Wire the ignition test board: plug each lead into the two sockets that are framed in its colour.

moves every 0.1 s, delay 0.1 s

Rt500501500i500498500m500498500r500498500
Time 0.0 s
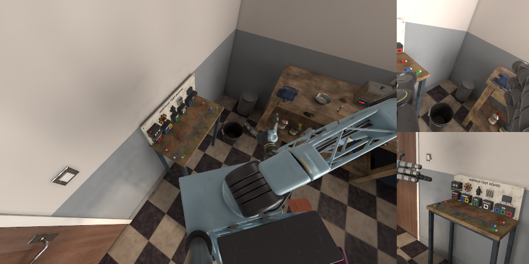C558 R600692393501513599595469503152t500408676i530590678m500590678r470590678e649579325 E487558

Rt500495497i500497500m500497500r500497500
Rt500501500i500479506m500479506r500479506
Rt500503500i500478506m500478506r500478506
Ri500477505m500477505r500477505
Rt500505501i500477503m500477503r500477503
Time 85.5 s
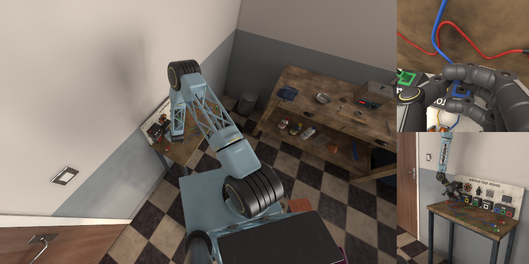C558 R440768413469580552435522427011t500471680i530482647m500505671r470482650e483599386 E487558

hold
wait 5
R498500501
R496500503501498499500
R493500505501497499500
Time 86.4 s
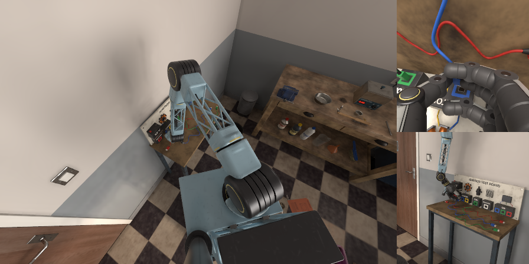C558 R440768413469580552435522427011t500471680i530484651m500505671r470481646e483599386 E487558

R492500506501497499500
R493500505501498500500
R495500503
hold
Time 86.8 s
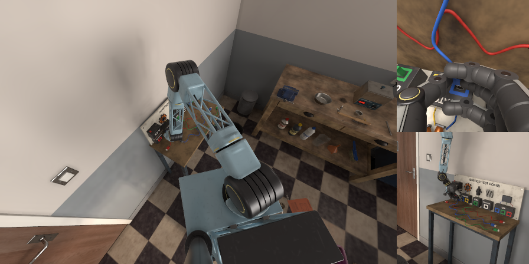C558 R437768415468580552438524425011t500471680i530484651m500505671r470481646e481599385 E487558

hold
hold
R500499501
R499499501500500499500
R499499502500499499500
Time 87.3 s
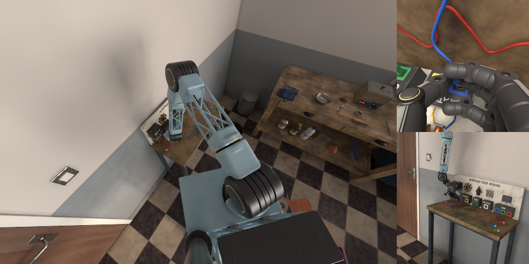C558 R436768415468579552438524425011t500471680i530484651m500505671r470481646e481600385 E487558

R498499501
R498500502
R497500501
R497500501
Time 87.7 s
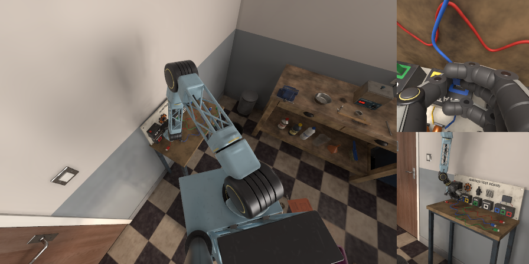C558 R436767416468580552439524425011t500471680i530484651m500505671r470481646e480599384 E487558

R498500501
R499500502
R498500502
R497500502
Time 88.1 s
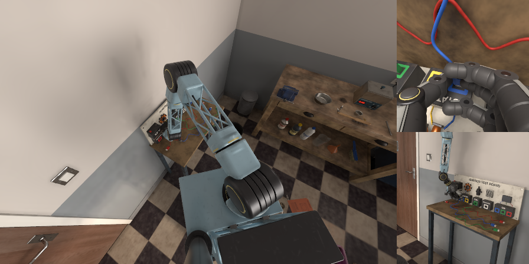C558 R435768416468580551439524425011t500471680i530484651m500505671r470481646e480599384 E487558

R496499502
R496499503
R495500503e501501501
R495500503
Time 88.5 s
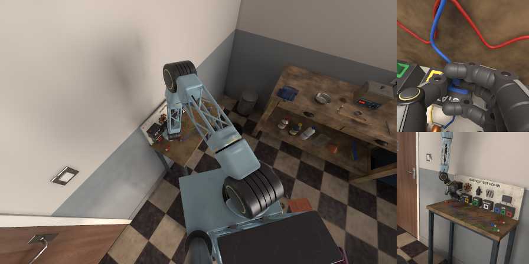C558 R434767417468580551439524425011t500471680i530484651m500505671r470481646e479599383 E487558

R494500504
R500500500
hold
hold
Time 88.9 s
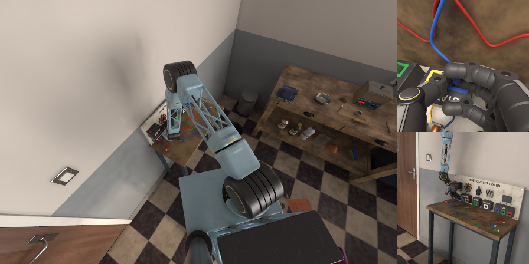C558 R434767417469580552439524425011t500471680i530484651m500505671r470481646e479599384 E487558

hold
hold
hold
Rt500487499m500513506
Rt500480498m500517507
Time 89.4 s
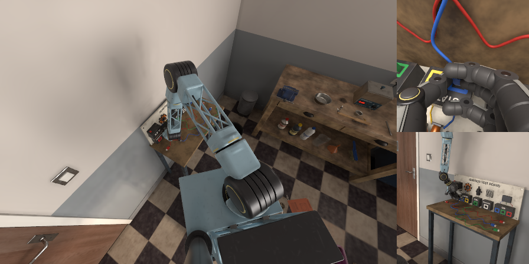C558 R434768417468580552439524425011t500471680i530484651m500505671r470481646e480599384 E487558

Rm500519507
Rt500491498m500510504
Rt500507498m500497501
Rt500513499m500492500
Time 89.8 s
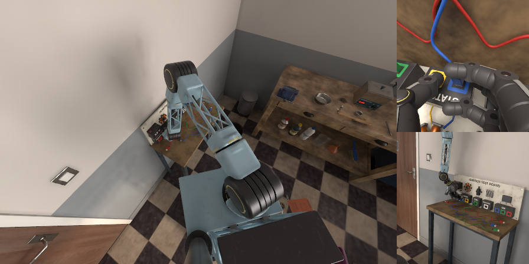C558 R434768417468580551439524425045t500454678i530484651m500522678r470481646e480599384 E487558

Rt500513499m500491500
Rt500509499
Rm500497500
hold
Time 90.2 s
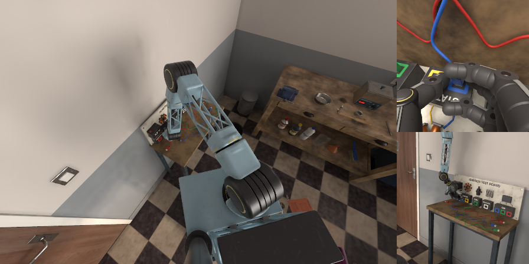C558 R434768417468580551439524425024t500466677i530484651m500514678r470481646e480599384 E487558

hold
hold
R504500498499499501500
R507500497497498502500
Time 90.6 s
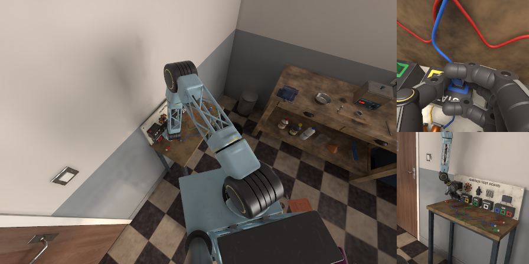C558 R434768417468580551439524425021t500468676i530484651m500513678r470481646e480599384 E487558

R511500499492495505500e532497516
R512500502488492508500e548497522
R513500503487491508500e553501523
R512501503488491507500e558505523
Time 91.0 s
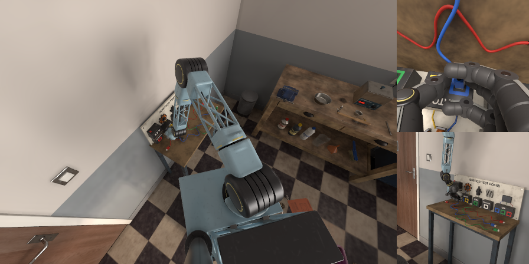C558 R438768416459582539444511418021t500468676i530484651m500513678r470481646e491598389 E487558

R507500502492494505500e546506517
R504500502496497503500e526504509
Re509502503
hold
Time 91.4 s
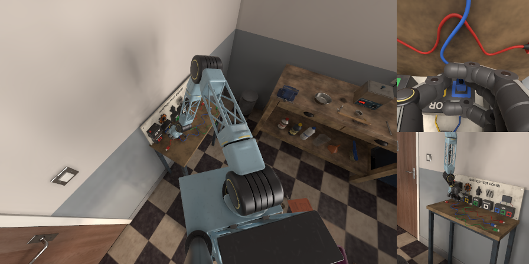C558 R440768417452583529449500414021t500468676i530484651m500513678r470480646e506600395 E487558

hold
hold
hold
R500500500
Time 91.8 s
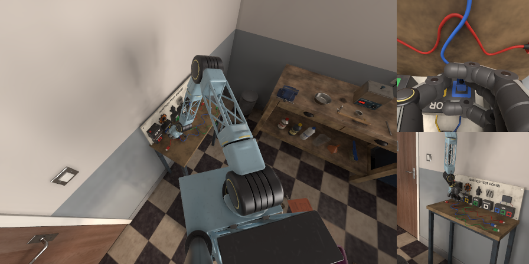C558 R440768417452583528449500414021t500468676i530484651m500513678r470480646e507600396 E487558

hold
hold
R501499500
hold
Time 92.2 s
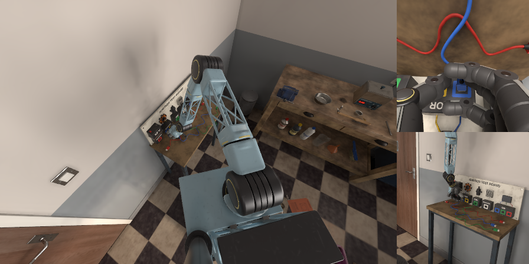C558 R440768417452583528449500414021t500468676i530484651m500513678r470480646e507600396 E487558

Rt500517499m500495498
R500500500t500519499
Rt500517500
Rt500509500
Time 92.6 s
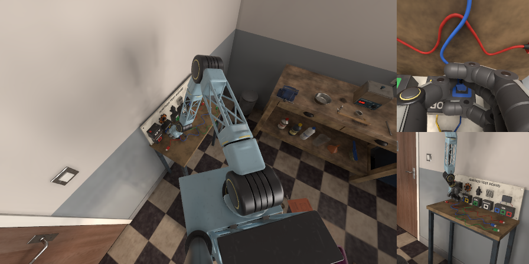C558 R441768417452583528449500414004t500481676i530484651m500509677r470480646e508600396 E487558

R500500500t500506500
Rt500507499m500496499
Rt500509498m500494498
Rt500509497m500491497
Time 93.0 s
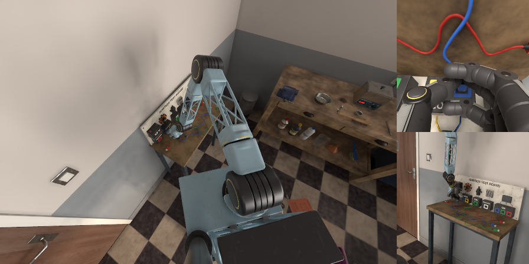C558 R441768417452583528449500414001t500487677i530484651m500511678r470480646e508600396 E487558

Rt500509496m500488495
Rm500485494
Rt500507495m500483492
hold
hold
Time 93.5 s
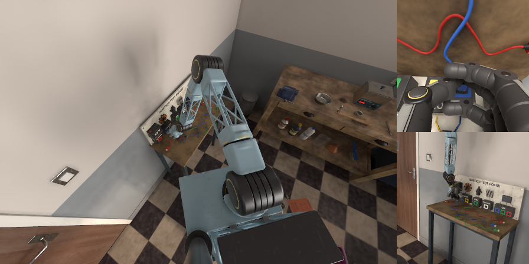C558 R441768417452583528449500414000t500488676i530484651m500511678r470480646e508600396 E487558

Rt500501500m500497499
R498500502m500496498
R496500503m500494498
R494500503t500503500m500492497
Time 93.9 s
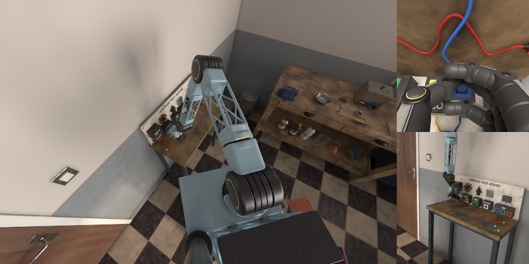C558 R440768417452583528449500414001t500486676i530484651m500511678r470480646e508600396 E487558

R493499504t500505500m500490496
R492499505t500506499m500488495
R490499506t500507498m500486494
R488500507
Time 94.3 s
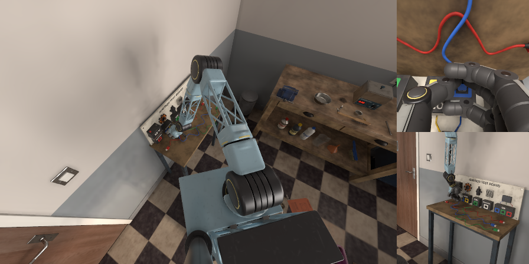C558 R440768417452583528449500414001t500486677i530484651m500511678r470480646e506600396 E487558

R487499508t500501499m500497499
R485499509t500501498m500495498
R483499509t500502497m500493497
R482500510t500504497m500491496
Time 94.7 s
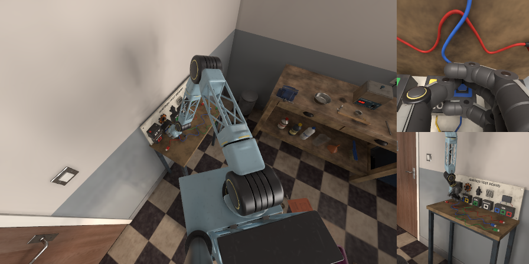C558 R439768418453584528449500414001t500486676i530484651m500511677r470480646e505600396 E487558

R484501510t500505498m500489496
R483501511t500506500m500487497
R481500512t500508501m500488497
R499501501501500500500
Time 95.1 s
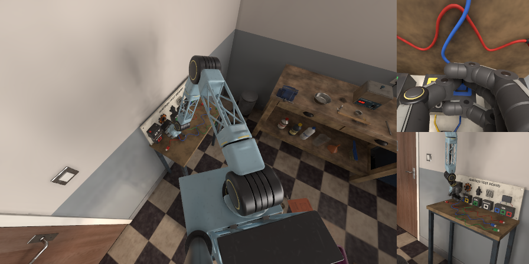C558 R437768419453584527449499414001t500486674i530484651m500511677r470480646e504600396 E487558

hold
Rt500500499m500497498
Rt500500498m500495497
R495502503t500501497m500492496
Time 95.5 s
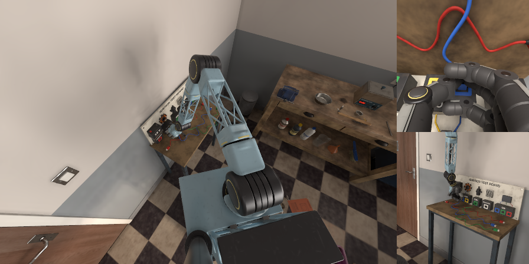C558 R439767418453584528449500414001t500487677i530484651m500511678r470480646e505599395 E487558

Rt500502497m500490495
R497500503501500501500t500484498m500500497
Rt500485498m500504498
R498501503501500501500t500485497m500509499
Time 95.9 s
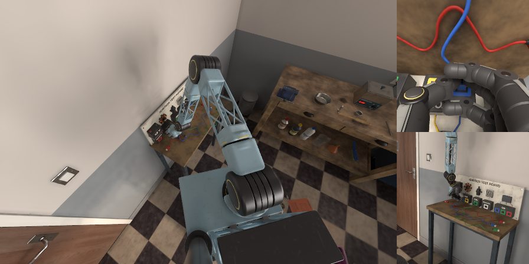C558 R438768418453583528449500414003t500484674i530484651m500510676r470480646e505600395 E487558

Rt500485500m500512502
Rt500494502m500513505
Rt500499503m500505504
R500500499t500504502m500497502
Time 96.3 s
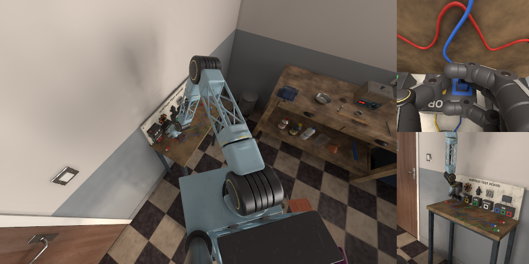C558 R438768419452583529449500414031t500467674i530484651m500521677r470480646e505600395 E487558

Rm500492500
Rm500492499
R500500500
Rt500501500m500495499
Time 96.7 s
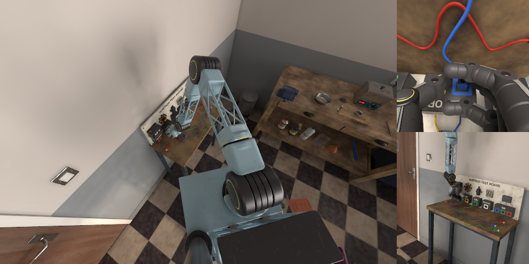C558 R438768418452583529449500414024t500470675i530484651m500518679r470480646e505600395 E487558

Rm500494499
Rm500493498
R501498500m500492498
R503496499m500492497
R508491497500499500500m500492497
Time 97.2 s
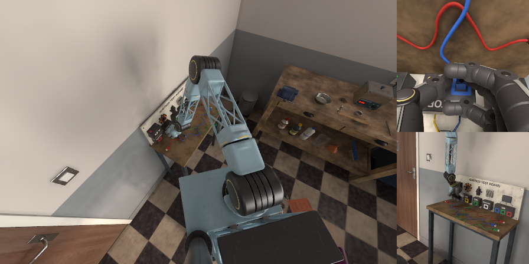C558 R438768418452583529449500414020t500471675i530484651m500514678r470480646e505600395 E487558

R516485493501496500500m500494497
R523481487502492501500m500499499
R528480481504487501500m500504501e535484505
R526483476507482501500m500506502e532488504
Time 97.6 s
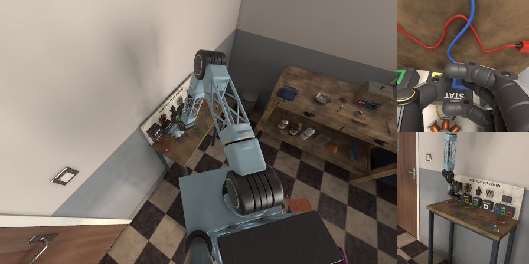C558 R445761414449582527456502410014t500471675i530484651m500508676r470480646e510595395 E487558

R518489474511478501500m500505502e521494503
R507496474514475502500e506503502
R497502475515475502500e493509501
R490505477515475502500e486512500
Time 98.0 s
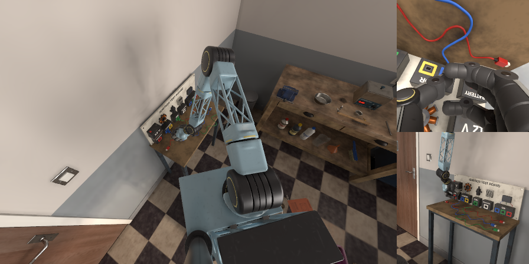C558 R451758404440577523485517403019t500471675i530484651m500514678r470480646e518592397 E487558

R488505478512475501500e489511500
R488503480509474501500
R489503482505473499500
R490503484502472498500
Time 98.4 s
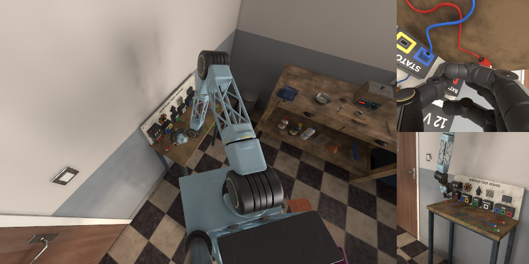C558 R446759395433573512520533408019t500471675i530484651m500514678r470481646e514595396 E487558

R490503487500474497500
R493503488499476497500e489499497
R492502488499478497500e472496492
R491502488499478497500e466496490
